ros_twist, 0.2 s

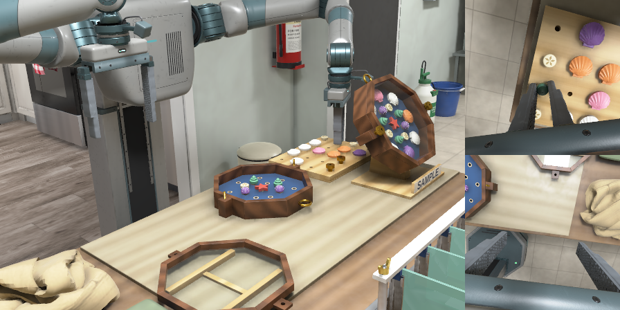R 463 -380 266, 0 0 -100, 0 -100 0, 128. L 505 358 41, 0 0 -100, 39 -92 0, 21. Base. Camera 1359 -962 566, -66 66 -34, 72 69 -5

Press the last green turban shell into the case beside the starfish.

right_twist: {linear: {x: 0.000, y: 0.000, z: 0.000}, angular: {x: 0.00, y: 0.00, z: 0.00}}
right_gripper: {position: 0.128}
left_twist: {linear: {x: 0.000, y: -0.001, z: 0.046}, angular: {x: 0.00, y: 0.00, z: 0.00}}
left_gripper: {position: 0.011}
cmd_vel: {linear: {x: 0.000, y: 0.000}, angular: {z: 0.00}}
